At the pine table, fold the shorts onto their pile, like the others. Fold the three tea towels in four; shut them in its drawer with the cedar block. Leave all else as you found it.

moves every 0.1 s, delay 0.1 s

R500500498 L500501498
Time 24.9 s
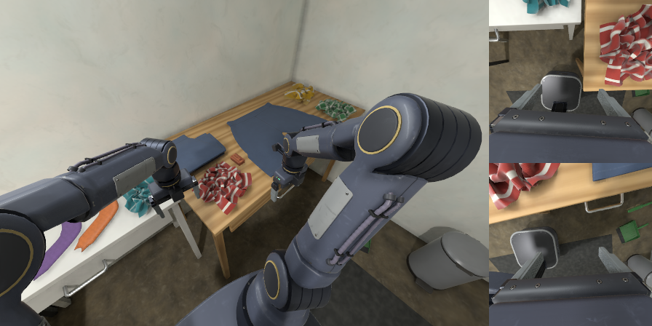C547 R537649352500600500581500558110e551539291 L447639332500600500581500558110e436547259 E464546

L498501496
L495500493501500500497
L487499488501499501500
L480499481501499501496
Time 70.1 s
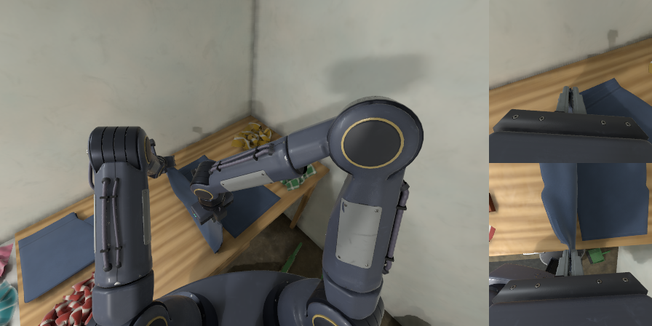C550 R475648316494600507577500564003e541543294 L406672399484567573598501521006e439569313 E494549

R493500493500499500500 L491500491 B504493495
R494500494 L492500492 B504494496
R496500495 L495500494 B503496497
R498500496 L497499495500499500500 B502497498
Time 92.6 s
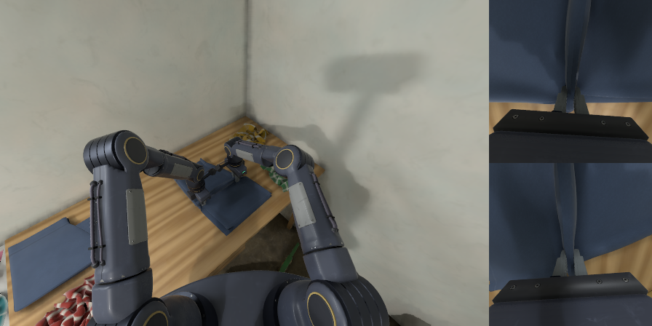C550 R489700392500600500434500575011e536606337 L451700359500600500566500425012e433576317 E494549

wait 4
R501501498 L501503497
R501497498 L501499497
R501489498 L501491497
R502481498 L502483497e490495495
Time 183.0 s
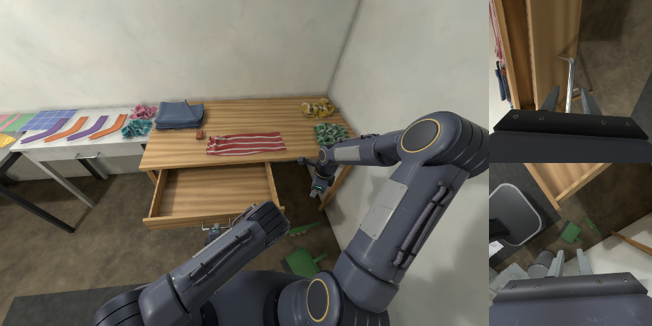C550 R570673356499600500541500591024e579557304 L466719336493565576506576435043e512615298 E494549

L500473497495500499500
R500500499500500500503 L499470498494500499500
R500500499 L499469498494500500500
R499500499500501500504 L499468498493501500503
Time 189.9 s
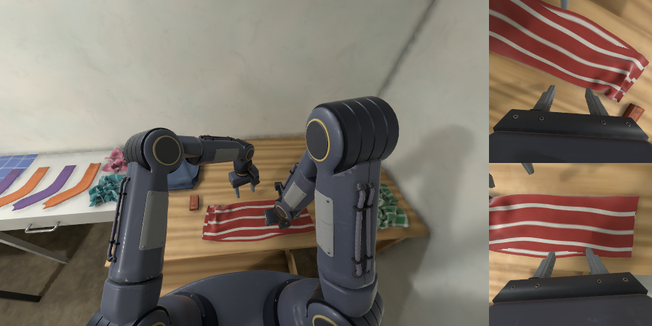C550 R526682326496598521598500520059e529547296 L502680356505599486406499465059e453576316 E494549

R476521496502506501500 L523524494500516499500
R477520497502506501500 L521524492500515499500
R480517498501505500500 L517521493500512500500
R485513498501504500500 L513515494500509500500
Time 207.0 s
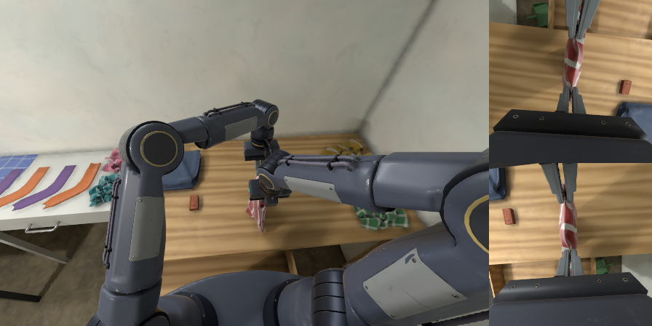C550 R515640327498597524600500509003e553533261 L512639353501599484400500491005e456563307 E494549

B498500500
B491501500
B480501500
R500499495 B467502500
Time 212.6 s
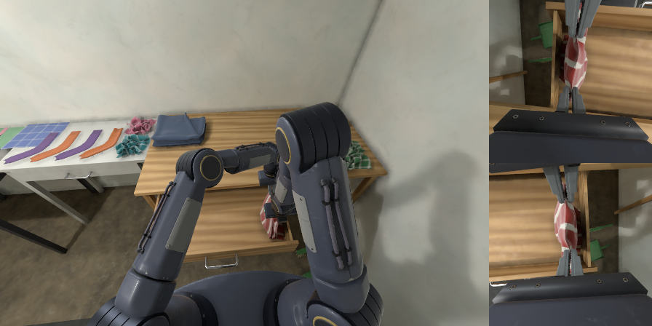C550 R530685337505597525599492510003e524552305 L528685363509599489401508491005e471593323 E494549

R481513497500500497500 L480513497500500497500
R480514497500500497500 L481514497500500497500
R480514496 L480514497501500497500
R481514497500500498500 L481514498
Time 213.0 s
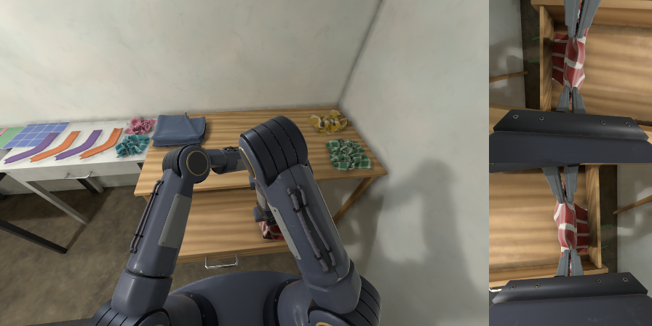C550 R522691336510596525599488510003e507560303 L519691362514598489401513491005e461592325 E494549

R481515497500500498500 L480515498500500498500
R481515497500500497500 L481515497500500498500
R481515497 L481514497501500497500
R481515497501500498500 L482515497
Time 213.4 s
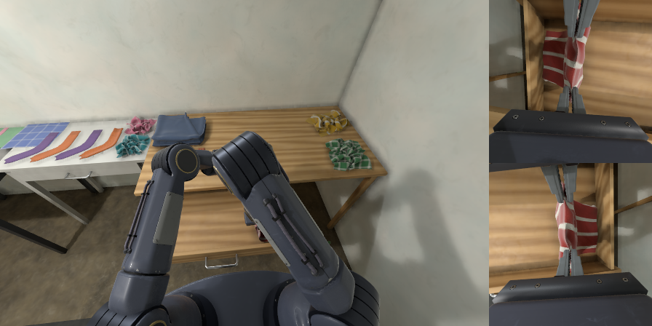C550 R515696335513596525598485510003e498565301 L512696361516598489402515491005e455593326 E494549

R483515497501500497500 L482515498500500498500
R483516497 L483516498500500498500
R483516497500500498500 L482516498500500497500
R483517497500500497500 L483517497501500497500
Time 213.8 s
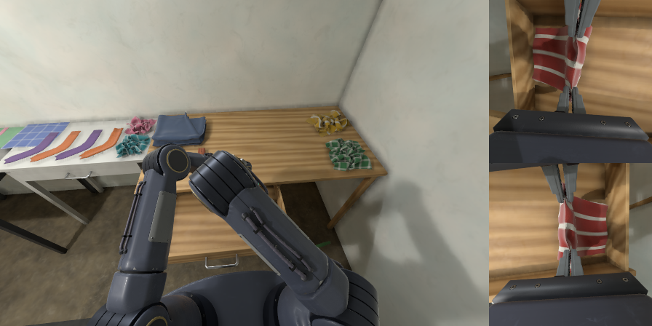C550 R507703334516595526598481509003e486574297 L504703361520597490402519491005e447596328 E494549

R483517497500500497500 L483517497501500497500
R483517497500500497500 L483517498
R484517497500500498500 L484517498500500498500
R484517497500500498500 L485517498500500497500
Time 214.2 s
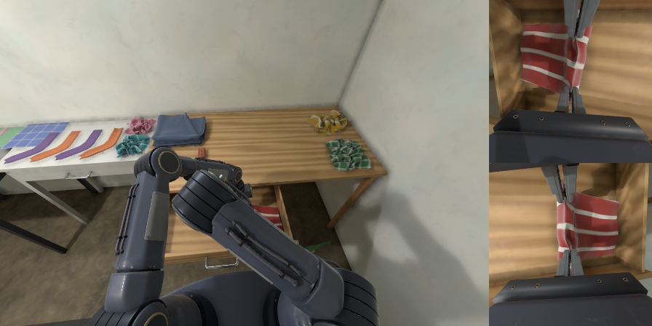C550 R500710334520594526597477509003e478582292 L497710360524597490403523491005e441600329 E494549

R484517498500500498500 L484517498
R486515498501500497500 L485515498501500498500
R488514498 L487514498501500498500
R489512498500500498500 L489512498
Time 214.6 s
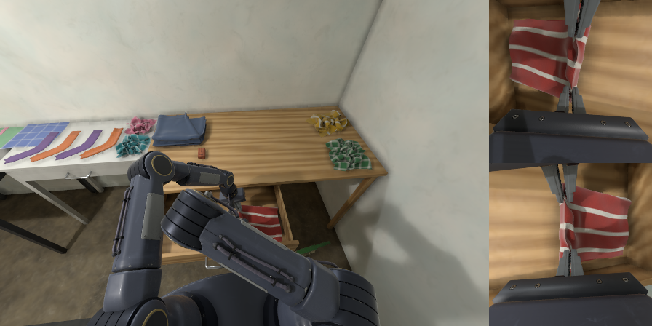C550 R494716333523593527596473509003e473590287 L491716359527596491404526491005e435604329 E494549

R489512498 L490512498500500498500
R490512498500500499500 L490511499
R490512498500500499500 L490512499500499498500
R490512498500500498500 L490512498
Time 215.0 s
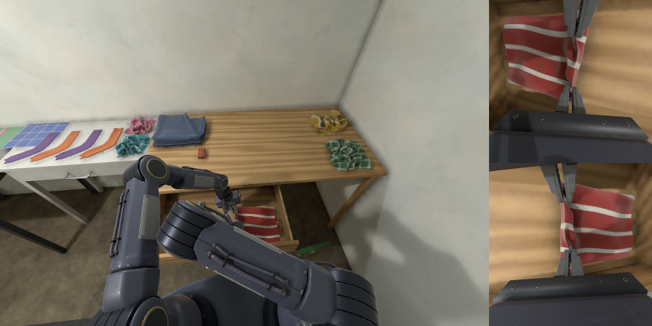C550 R490721333525593526596472509003e471594286 L487721359529595490404528491005e431607329 E494549

R490511498 L490511498501500499500
R491510498501500499500 L491510499501500499500
R493509498501500499500 L493509499
R496507499 L495507499500500499500
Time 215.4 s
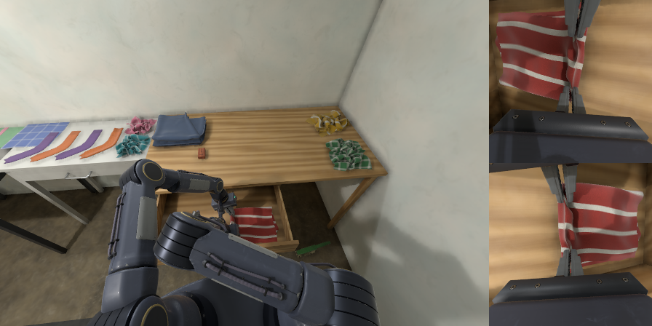C550 R485725332527592527595469509003e467601282 L483725358531595491405530490005e427612328 E494549

R497504499 L497504499
hold
R500502499
L501501500
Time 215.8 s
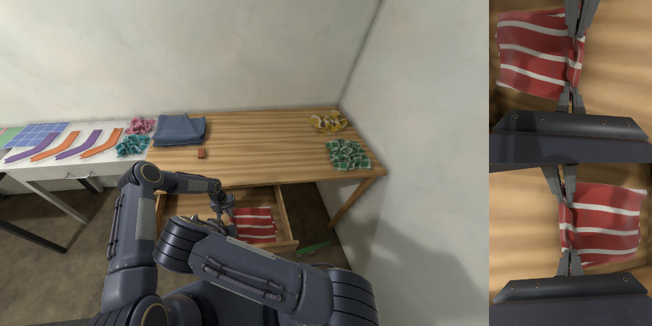C550 R484726332527592527595469509003e467603282 L482726358532594491405531491005e425613328 E494549

hold
R501500499
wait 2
L502500500
hold
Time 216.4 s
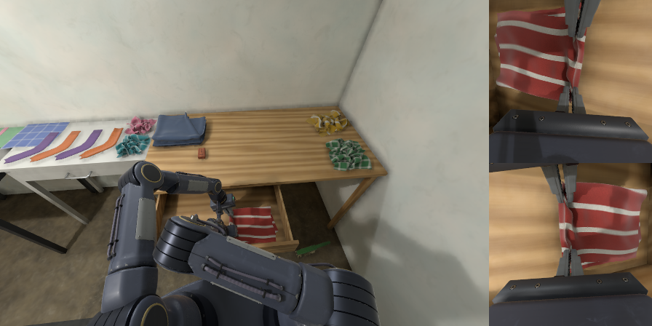C550 R484726332527592527595469509003e467603282 L482726358532594491405531491005e426613328 E494549

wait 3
R500501499500500500514 L500501499500500500511
R499501499500500501528 L499501499500500501525
R496501499499500502500 L496501499500500503500
R493500499499500504500 L493500499500500504500
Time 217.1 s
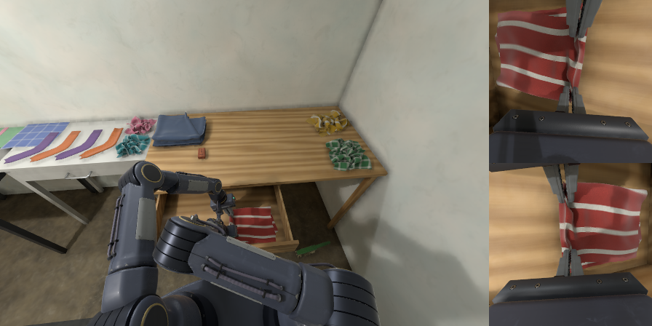C550 R484726332527592527595470509003e467603282 L482726358531594491405530491005e426613328 E494549

R489500499500500505500 L490500498500500505500
R487500498500500505500 L486500497500500505500
R485500497500500505500 L485500497499500505500
R485500498499500505500 L484500498499500504500
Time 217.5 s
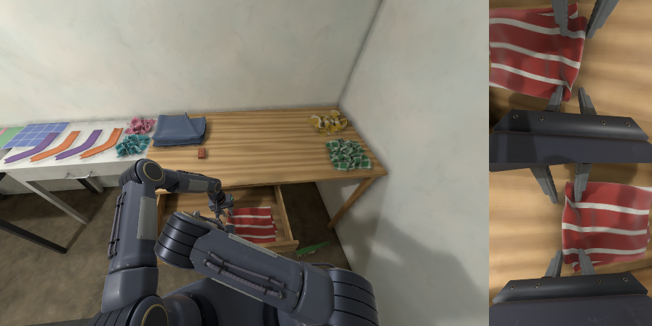C550 R480726332521594526597475509031e468601283 L478726358525596491403524491030e427610328 E494549

R484498498499500505500 L484498498499500505500
R484496498500500506500 L484496497500500506500
R485489497500500506500 L487489498500500506500
R489483498500500505500 L489483498500500506500
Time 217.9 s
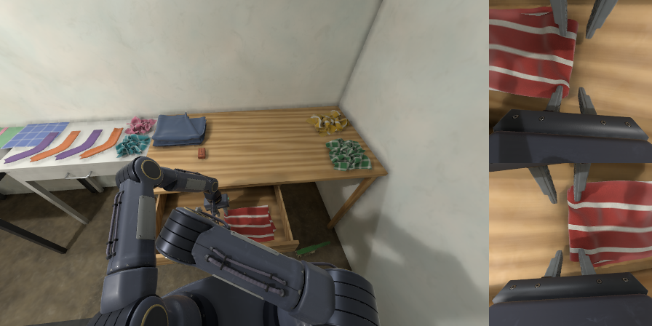C550 R472725331513596526598484509031e470597284 L470725357517598490402516490030e427605328 E494549

R494478499499500505500 L494478499499500505500
R497475499499499505500 L497475499499500505500
R500472499500500504500 L501471499499500504500
R502470499500500503500 L504469499500500504500
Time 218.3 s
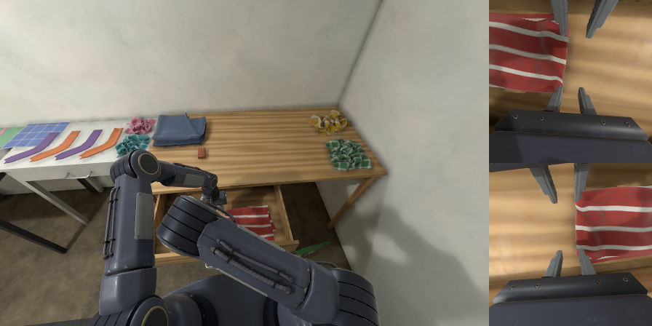C550 R470716331507597525599490510031e473588286 L467717357512599489401510490030e429598327 E494549

R503467500500500504500 L506467500500500504500
R505467500499500504500 L507467500499500504500
R507467500499500504500 L508467500499500504500e511475492
R508469500500500503500 L507469499499499504500
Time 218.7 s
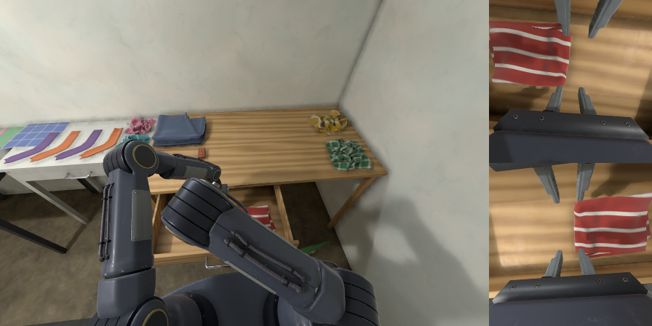C550 R470703331502597525599495510031e480575286 L469703357506599489401505490030e431587324 E494549

R510471500500499503500 L505471499500496503500
R513473500499499502503 L502473499500491502503
R516476501498499501500 L500476499500486502500
R517479501498498500500 L500478498500483501504
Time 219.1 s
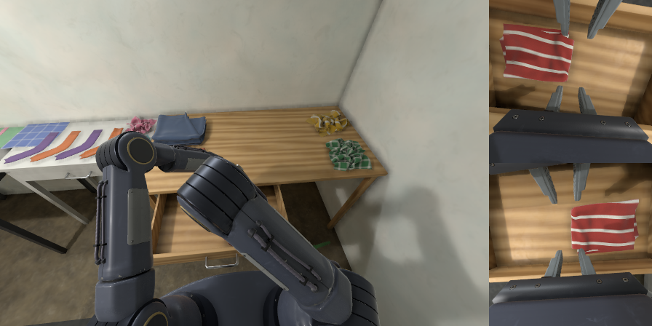C550 R474690331498597524599500511031e489563287 L471690357503599489401501484030e434578320 E494549

R520479501499497500500 L499479497500482500500
R522480501499497500503 L498480497500482500500
R524481501498497499500 L497481497500483501500
R526482502498498499500 L496481496500482501503
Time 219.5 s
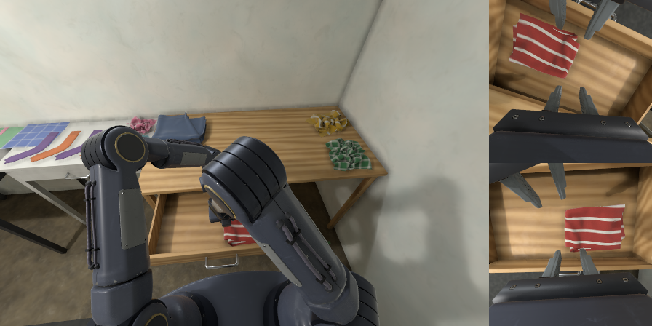C550 R483680332497598521599500515036e503553288 L470680357505599490410500457034e433569315 E494549

R528483503499498499500 L495483494500482500500
R531484503499498500503 L494484494501482500500
R533485502499497500500 L492485494501483501500
R535487503498497500500 L491486494500482501503
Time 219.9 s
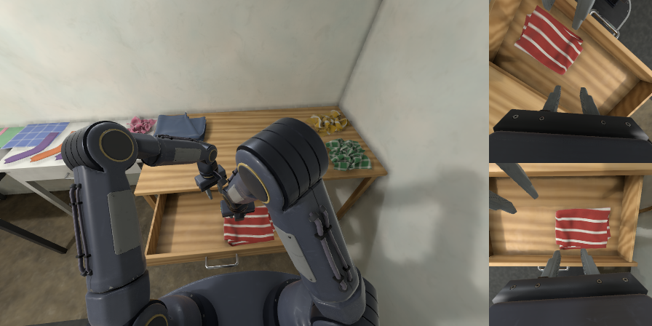C550 R495673333496598519598500518039e515546289 L468673355507599492423500436037e432563309 E494549

R538488503498498499500 L490488492500482500500
R538490503498498499500 L489490492500483500500
R540491503499498499500 L487490492500483500500
R542492504499498500504 L485492491500482501500
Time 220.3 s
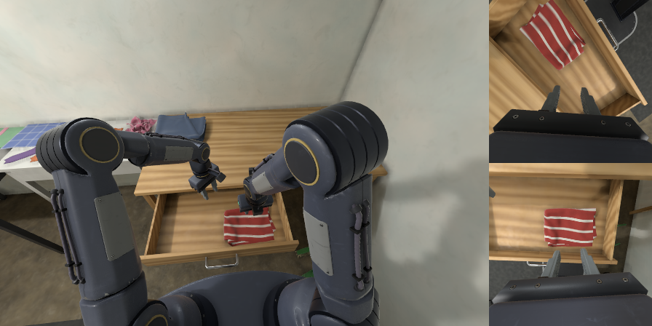C550 R510668335496599516598500522039e530542290 L463668352508600494442500419040e429558304 E494549

R545494504499497500500 L483494491501482501500
R544496504499497499500 L484496490501483500503
R541497504499498499500 L483497491500485500500
R536498503499499499500 L484498492500487500500
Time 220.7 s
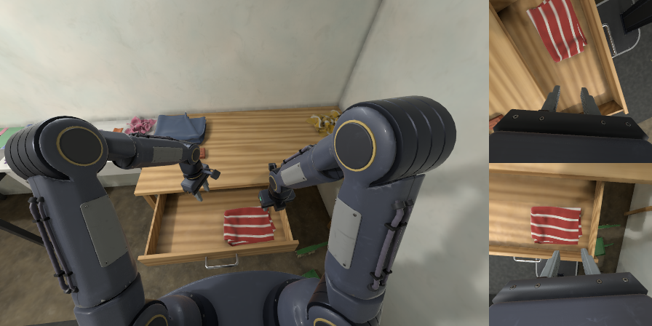C550 R526666336496599515597500525043e541541290 L457666349509600497461500408040e427554299 E494549

R525500502499499500500 L489500495500491501500
R516501501 L493500496500495500500
R508501500 L497501497500498500500
R502500499500500499500
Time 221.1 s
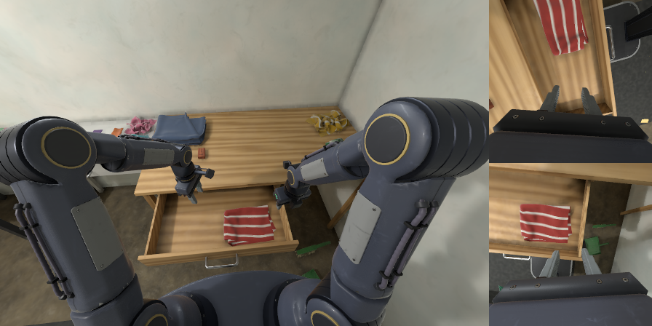C550 R537665338496599513596501527043e550541290 L452665347509600498475500403043e426552296 E494549

hold
hold
hold
L500500499
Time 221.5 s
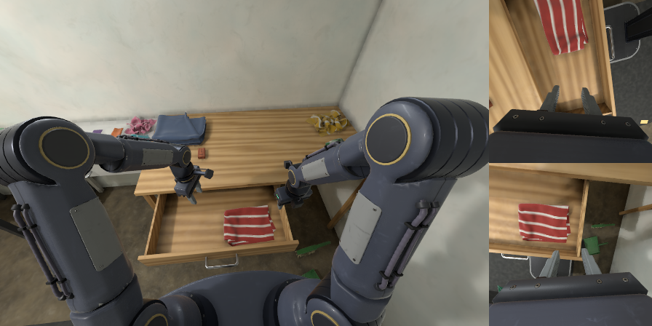C550 R538665338496599513596500527043e550540290 L452665347509600498475500403043e426552296 E494549

R500501500 L499500499
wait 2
R501501499
hold
R500501499
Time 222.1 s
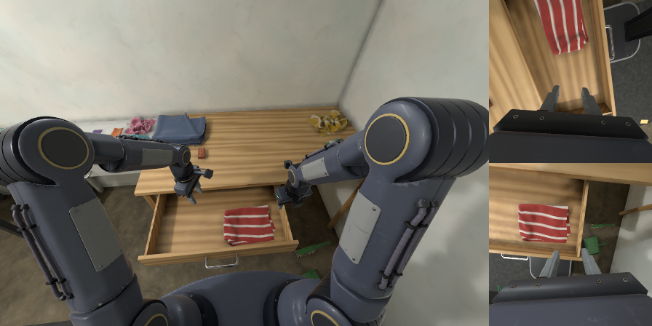C550 R538665338497599513596500527043e550541290 L451665347509600498475500403043e426552296 E494549

B502500498
B510501491
B523501480
B535501469
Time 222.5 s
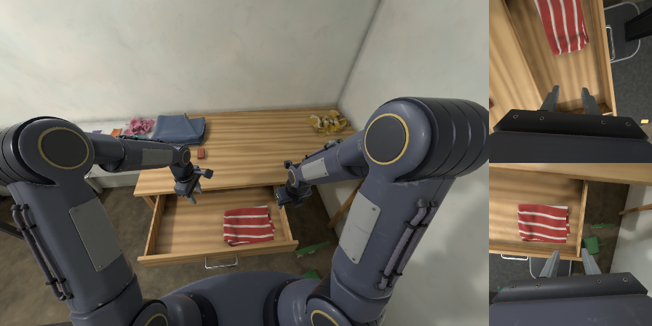C549 R538665339496599514596500527043e550541293 L451665348509600498475501403043e426552300 E494549

L500502502 B546502460
B554502453
B562502447
B565501444
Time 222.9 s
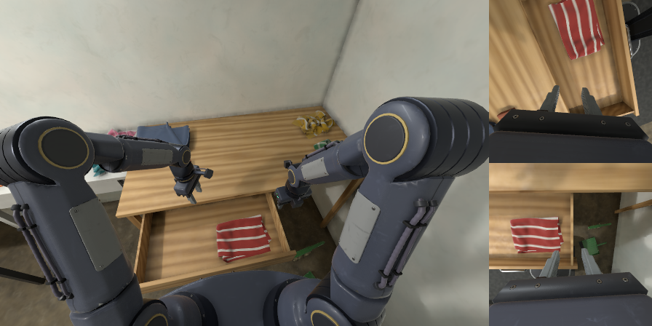C550 R539665337497599513596499527043e553540290 L453666346509600497475500403043e429551298 E494549

B567500441
B565500441
B564501443
B559502448
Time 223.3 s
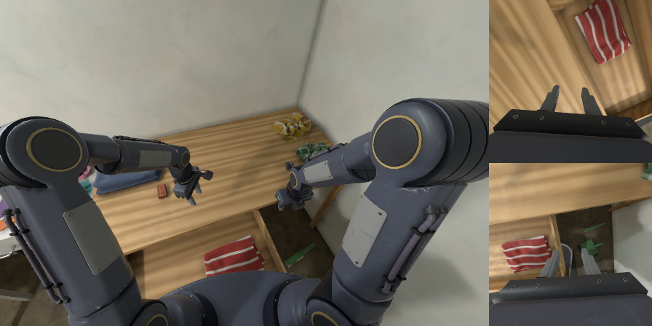C550 R538665334496599513596500527043e552539286 L452664343509600498475500403043e426550294 E494549

B552502455
B542502464
B531501473
B517501484
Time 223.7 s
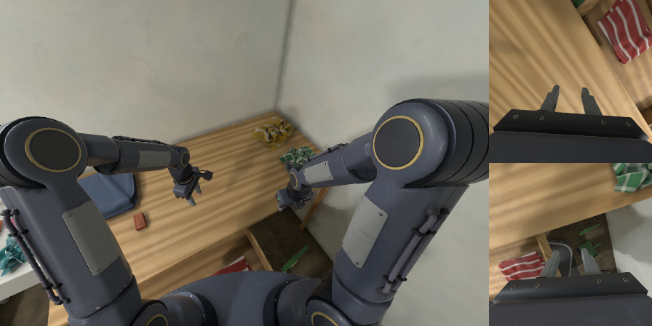C550 R538665333496599513596500527043e551539283 L452664342509600498475500403043e426550290 E494549

hold
hold
hold
hold
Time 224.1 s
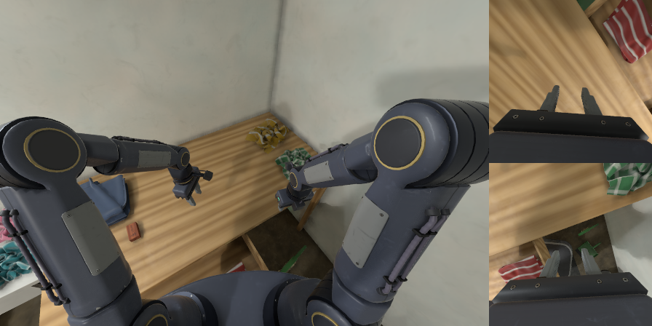C550 R538664334496599513596500527043e551539284 L452664343509600498475500403043e426550290 E494549

R503501503500498500500 L504501501500499499500
R507501506499496500500 L509500502500498498500
R514500513499493499500 L518500505500495497500
R520501520498489498500 L526501508500493496500
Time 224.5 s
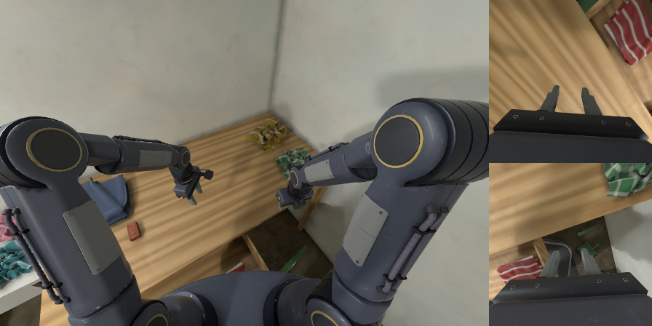C550 R540665336496599512595500530043e554540286 L454664344511599498477500403043e427550291 E494549

R525501526498485498500 L534501511501492494500
R527501529498484498503 L537501512501491493503
R528500530498483498500 L539501513500490493500
R527500529498483497500 L539502513500489493500
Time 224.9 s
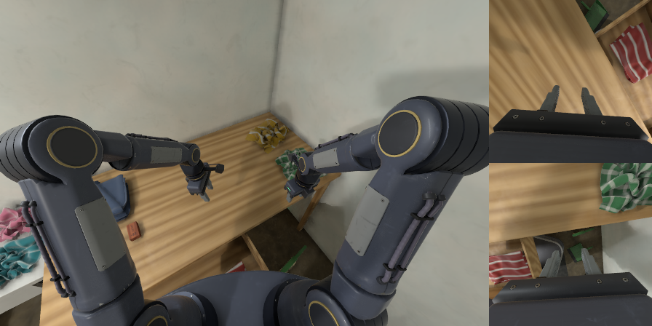C550 R548665346497600509588499547043e559543291 L466665348518598500487502401043e429552294 E494549

R527500528498483497500 L539502513501489492500
R526501527498483497500 L538502512501490492500
R526501527498483498500 L538502513501490492500
R525501526498483498500 L539502514500490493500
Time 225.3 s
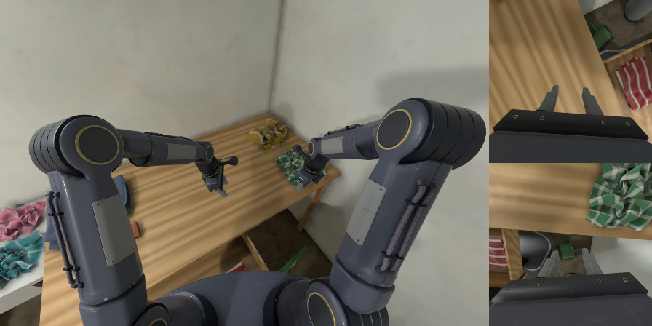C550 R561665359499600504572498569046e565550300 L483665354529596504505503400046e436556301 E494549

R524500525498483497500 L538502513500490493500
R523500524498483497500 L538502513501490493500
R522500524498483497500 L538503513501489492500
R521501522498483497500 L537503513501490492500
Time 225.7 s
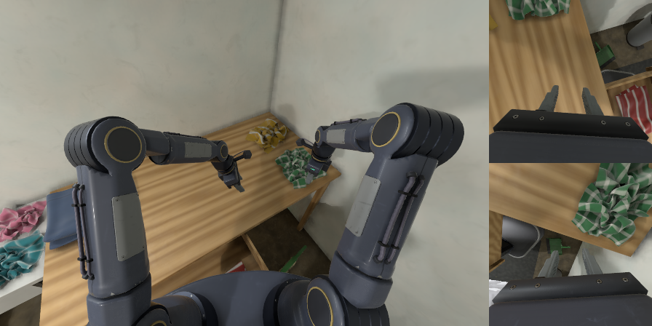C550 R571665370501600501553499585046e569556306 L499666360537592509519502402046e443560305 E494549

R521501521498483497500 L538504513501491493500
R520501520498483497500 L537504513501492493500
R520502520499483496500 L538504512501494493500
R520504520500483495500 L537505513502496494500
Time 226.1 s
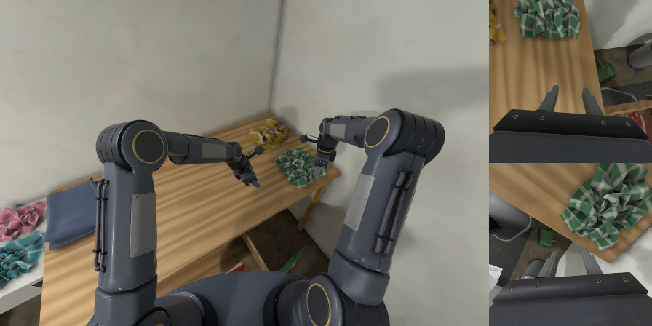C550 R578665378505600498534500594046e570562311 L513667366544589514531500405046e448564308 E494549

R519508519501484495500 L537508513503498495500
R518510519501484495500 L537510512503498494500
R517513518501483495500 L537511512503498494500
R516515517501483495500 L537511512503498494500
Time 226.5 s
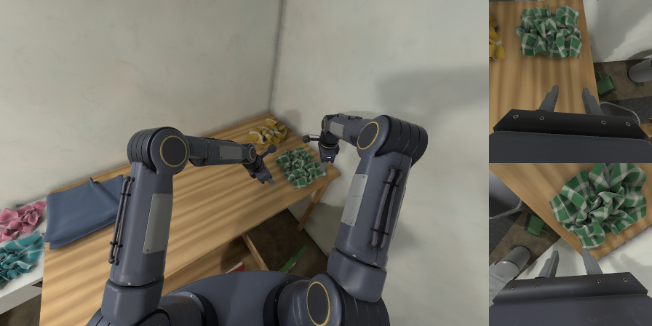C550 R586668387512599500510499599046e572569316 L529670371550584518535500406046e456572313 E494549

R516517517501483495500 L538513512503498494500
R516518516501484495500 L537514513502498494500
R515520515501483495500 L537515512502498494500
R514521514500483495500 L537516512503498494500
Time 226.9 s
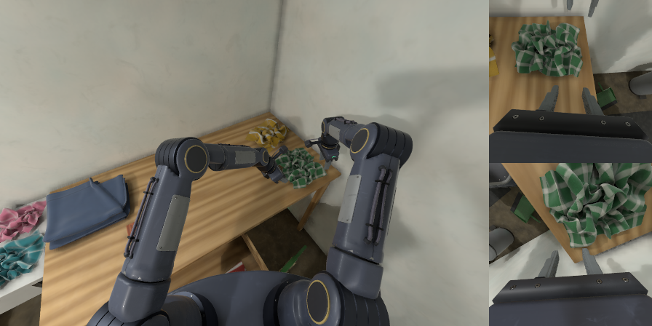C550 R594675395518598505483498599046e574580322 L546676378557579523538499407046e467586317 E494549

R512519512500485495500 L532515510503498495500
R510516510501487496500 L528513509502498496500
R507511506501491497500 L520508505502499497500
R504507503501494498500 L512505502501499498500
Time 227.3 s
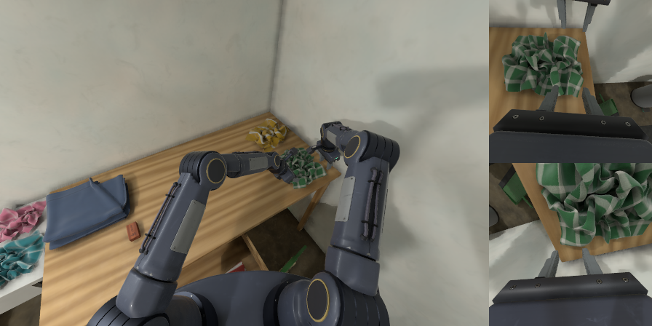C550 R599683401523597509463500593046e575587325 L559682383561575526540500408046e475597318 E494549

R500503500 L504502500
hold
L499500498
hold
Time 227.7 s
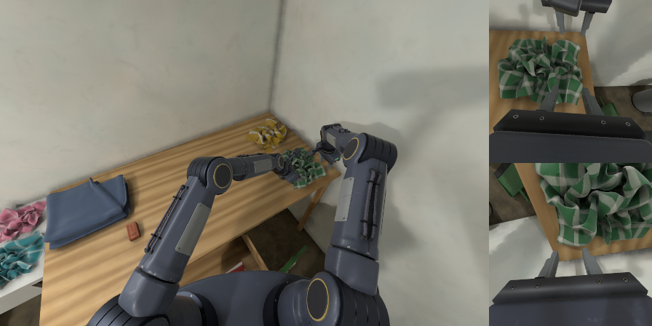C550 R600684402523597510460500592046e575588325 L562683383562574527541500409046e476598318 E494549

R499500498 L499501498
R498504496500501501500 L499504497
R496509494499502502500 L499508496501499499493
R495515492498503503500 L499514495
R495518492498504504500 L499519495500498500490
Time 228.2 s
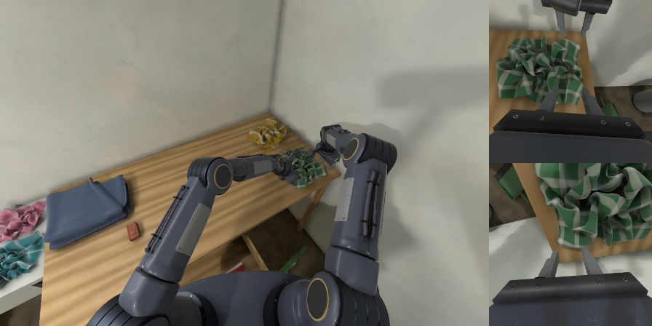C550 R599687401522597509461500592046e575590326 L562685383562573528541500409046e476600319 E494549

R496520493499504505500 L498520496500498500500
R496519495499503504500 L499519497500498500500
R497517496 L498517497
R498515496 L499515498
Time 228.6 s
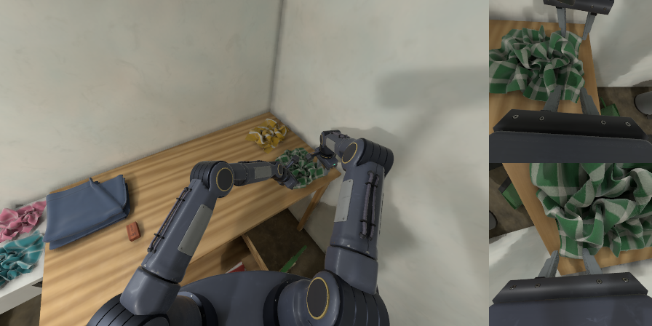C550 R598695399516599506466500594046e577595327 L562693382561573529543500410036e477605319 E494549

R499511497 L499511498
R499509498 L499509497
R499507498 L499507497
R499506498500500500497 L499506498
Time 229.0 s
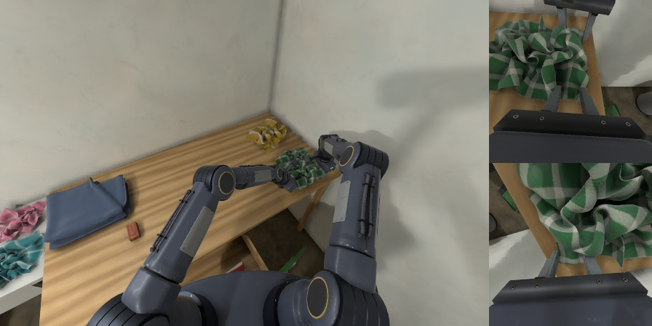C550 R598699399516599506466500594046e577598328 L562698382561573529543500410036e478609320 E494549

R499507497 L499505498
L499506498
R499507497499500500496
R500507497499500500515
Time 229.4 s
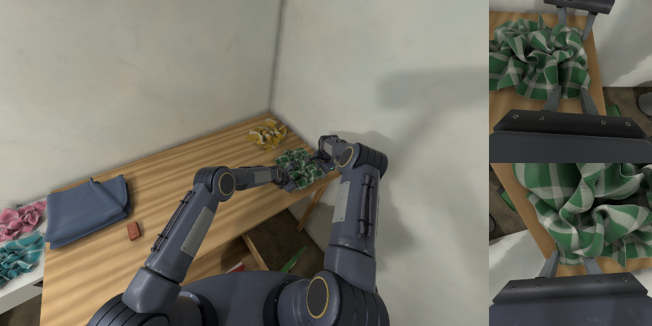C550 R598700400516599507466499594042e577599328 L562699383562573530544500410036e478610320 E494549

R500507495499500500504
hold
hold
R500507496498500499497
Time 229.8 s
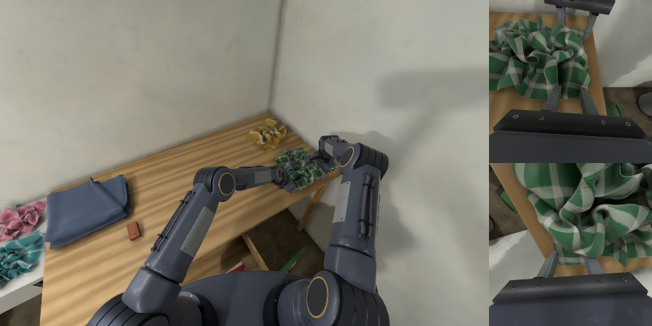C550 R598700400515599507466498594046e578599328 L562699383562573530544501410036e478610321 E494549

R500507495498500499490
hold
R500507494498500499509
hold
hold
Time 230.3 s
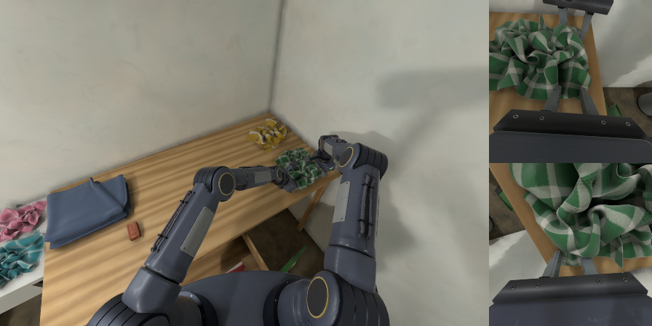C550 R598699401516598507466498594036e577599328 L562698383562573530543501410036e478610320 E494549

hold
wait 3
R499507496499500500490 L499506497499500500493
R499507496499500500490
R499507496498500500490 L499505497499500501493
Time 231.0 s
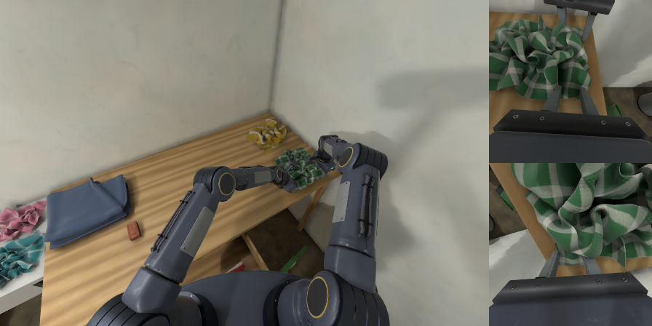C550 R598700400516598507466499594045e577599328 L562699383562572530544501410036e478610321 E494549

hold
hold
R500507494499500499503
R500506494499500499494 L499505495498500500494
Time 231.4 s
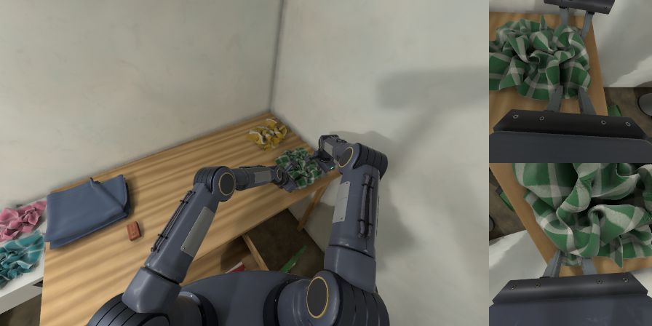C550 R598699400516599507466499594035e577599328 L562698383561573531544501410029e478610320 E494549

hold
hold
hold
hold
